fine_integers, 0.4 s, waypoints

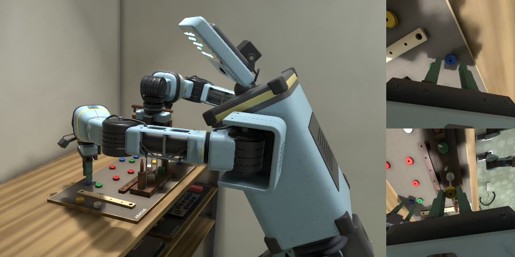R 441 20 169, 0 0 -100, -100 1 0, 25. L 650 106 50, 0 -1 -100, 74 -68 1, 38. Base. Camera -96 1141 573, 32 -91 -26, -94 -34 5
44054,1997,16871,22111,-22282,17,2470,64959,10592,4990,28695,12609,17,3775,0,0,0

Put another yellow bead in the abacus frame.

44113,1952,15219,22137,-22252,12,0,64950,10425,2961,28680,12635,75,3775,3,-16,0
